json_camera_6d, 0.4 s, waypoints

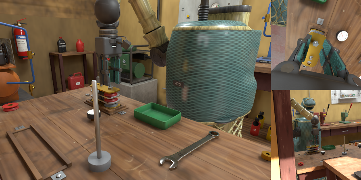R -92 -40 654, 0 95 30, -71 21 -68, 34. Camera 1075, 0 -95 -30
{"arm": {"position": [-0.092, -0.040, 0.654], "rotation": [0.708, 0.215, -0.672, -0.706, 0.209, -0.677], "gripper": 0.034}}

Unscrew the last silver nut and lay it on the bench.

{"arm": {"position": [-0.092, -0.030, 0.658], "rotation": [0.711, 0.215, -0.670, -0.703, 0.210, -0.679], "gripper": 0.026}}
